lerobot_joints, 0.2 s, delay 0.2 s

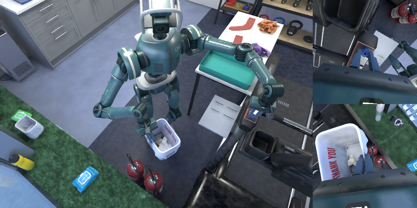R joints 21 48 -16 130 -136 99 35, 437 -271 1024, 47 4 -88, 8 -100 0, 5. L joints 101 29 -93 53 -84 98 -22, 605 255 1140, 0 0 -100, -73 -68 0, 22. Torso joints 476. Base. Camera 807 -414 1990, -50 24 -83, 46 89 -2
{"right_j1.pos": 21.0, "right_j2.pos": 47.6, "right_j3.pos": -16.1, "right_j4.pos": 129.7, "right_j5.pos": -135.5, "right_j6.pos": 98.8, "right_j7.pos": 34.8, "right_grip.pos": 4, "left_j1.pos": 101.2, "left_j2.pos": 28.6, "left_j3.pos": -93.0, "left_j4.pos": 53.0, "left_j5.pos": -83.7, "left_j6.pos": 97.8, "left_j7.pos": -22.3, "left_grip.pos": 20, "t1.pos": 476.1, "forward.pos": 0.0, "left.pos": 0.0, "turn_left.pos": 0.0}

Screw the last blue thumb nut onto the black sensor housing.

{"right_j1.pos": 20.9, "right_j2.pos": 47.6, "right_j3.pos": -15.9, "right_j4.pos": 129.7, "right_j5.pos": -135.3, "right_j6.pos": 98.7, "right_j7.pos": 34.8, "right_grip.pos": 4, "left_j1.pos": 100.8, "left_j2.pos": 28.2, "left_j3.pos": -92.8, "left_j4.pos": 52.0, "left_j5.pos": -83.9, "left_j6.pos": 97.9, "left_j7.pos": -73.7, "left_grip.pos": 0, "t1.pos": 476.2, "forward.pos": 0.2, "left.pos": -0.2, "turn_left.pos": 0.0}
